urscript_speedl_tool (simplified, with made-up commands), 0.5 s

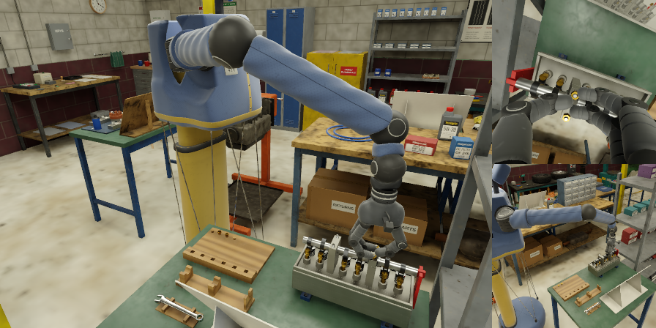R 341 587 692, 1 100 -1, -98 1 21, 0, tips 0 -13 159, 15 15 161, -15 4 157. Camera 763, -1 41 91, 100 2 0

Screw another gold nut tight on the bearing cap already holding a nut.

speedl(in_tool([0.008, -0.010, 0.002, -0.01, 0.02, 2.01]), a=5)
rq_move(255)
set_thumb([0.000, 0.000, 0.000])
set_index([0.000, 0.000, 0.000])
set_middle([0.000, 0.000, 0.000])
